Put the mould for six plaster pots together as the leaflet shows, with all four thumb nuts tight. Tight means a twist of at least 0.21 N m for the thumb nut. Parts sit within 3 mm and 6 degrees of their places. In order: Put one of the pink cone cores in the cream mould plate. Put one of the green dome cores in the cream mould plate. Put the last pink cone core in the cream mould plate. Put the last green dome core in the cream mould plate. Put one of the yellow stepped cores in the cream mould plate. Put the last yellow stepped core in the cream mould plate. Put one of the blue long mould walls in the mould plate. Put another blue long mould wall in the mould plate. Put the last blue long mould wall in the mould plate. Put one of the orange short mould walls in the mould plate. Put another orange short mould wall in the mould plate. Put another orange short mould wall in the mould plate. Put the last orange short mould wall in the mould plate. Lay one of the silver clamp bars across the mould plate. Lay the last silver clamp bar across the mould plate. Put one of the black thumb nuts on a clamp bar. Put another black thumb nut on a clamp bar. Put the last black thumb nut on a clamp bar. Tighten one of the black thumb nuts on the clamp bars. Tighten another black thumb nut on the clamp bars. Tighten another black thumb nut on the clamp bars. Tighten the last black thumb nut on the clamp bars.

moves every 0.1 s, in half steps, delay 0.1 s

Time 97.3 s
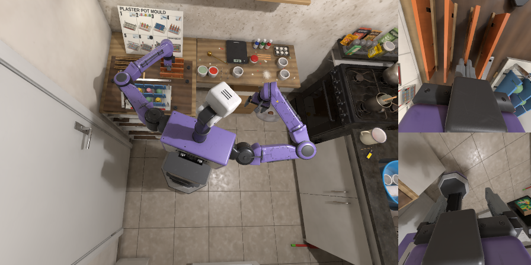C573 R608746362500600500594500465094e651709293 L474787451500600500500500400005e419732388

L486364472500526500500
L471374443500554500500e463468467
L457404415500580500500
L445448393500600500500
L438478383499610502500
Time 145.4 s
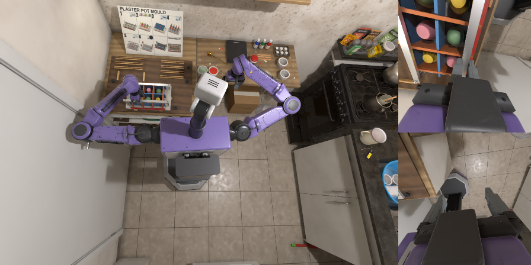C573 R573746398500600500600500506094e641710352 L430780382500600501499501400015e382727313

hold
hold
hold
L500500500498500499514
L500500500498500499510
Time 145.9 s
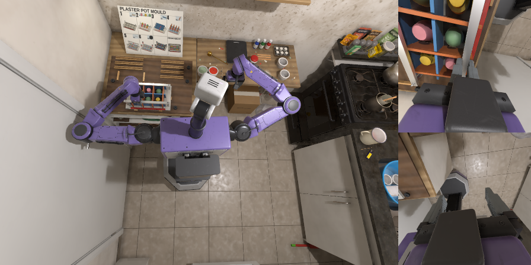C573 R573746398500600500600500506094e641710352 L430782382499600501499501400015e382727313

hold
hold
L502496501
L498476503500494500500
L490452510500484500500
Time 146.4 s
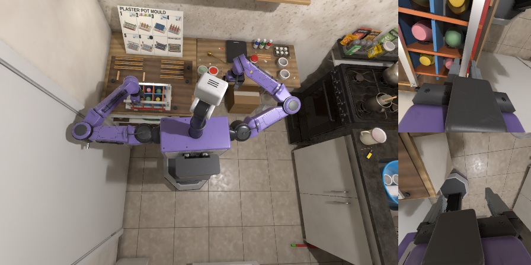C573 R573746398500600500600500506094e641710352 L430782382500600500499500400025e382727313

L473438522500458500500
L455442536500432500515
L441460548500410500500
L433482555500400500500
L431498558500394500500
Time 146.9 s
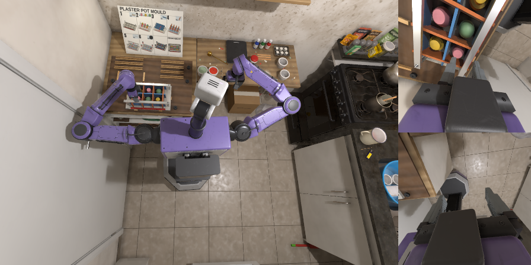C573 R573746398500600500600500506094e641710352 L425773386500600500526500404040e382726314

L430506560500394500500
L428508559500392500500
L428508559502392501500
L429510557502392501500
L429510557502392501500e502502534
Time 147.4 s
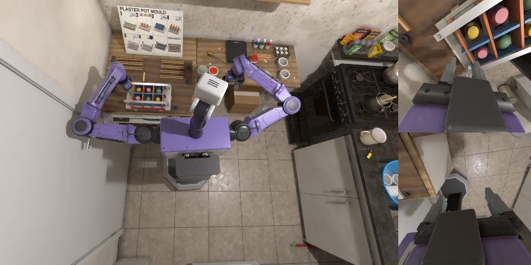C573 R573746398500600500600500506094e641710352 L412773397500600500581500442040e382725319

L431510558500394500500e503502535
L430510560500394500500e504504538
L430508560500394500500e507500543
L428510559502392501500e509500544
L429510557502392501500
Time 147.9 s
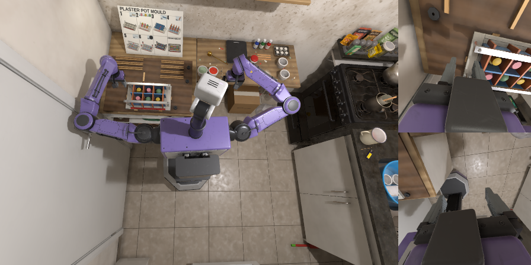C573 R573746398500600500600500506094e641710352 L399775408500600499600500507040e383725326

L429510557502392501500
L431508558502392501500
L430510560502392501500
L430522560500394503500
L432538557500398503500e523506560
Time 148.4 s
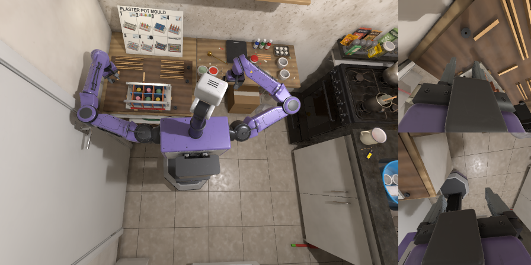C573 R573746398500600500600500506094e641710352 L386777419501600500572500570040e386724335

L445558546502418501500
L462568531502442501500
L478556516502468501500
L490536507
hold
